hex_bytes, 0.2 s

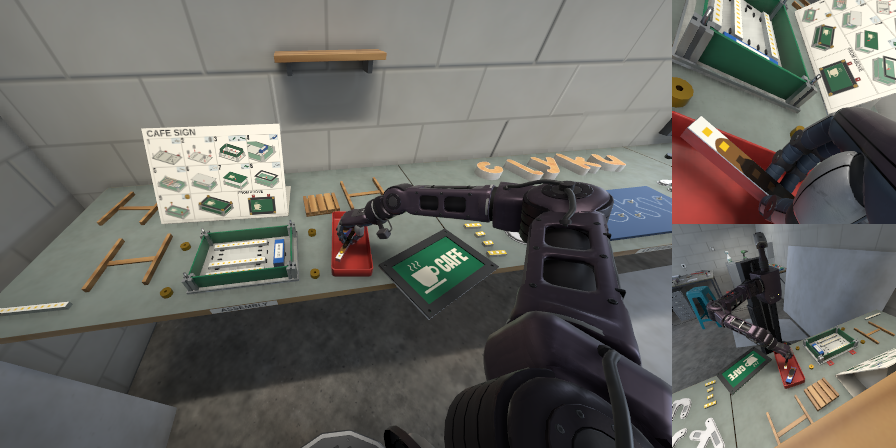R 36 476 460, -8 100 4, -91 -9 40, 8, tips 14 31 103, 21 52 105, 6 52 105, -9 36 47, -18 35 43. Base. Head -28 42. Camera 1349, 0 67 74, 100 0 0

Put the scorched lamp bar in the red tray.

7FC7E38F3800800800FFF800800800800800800800800800800800800800800800800800800800800
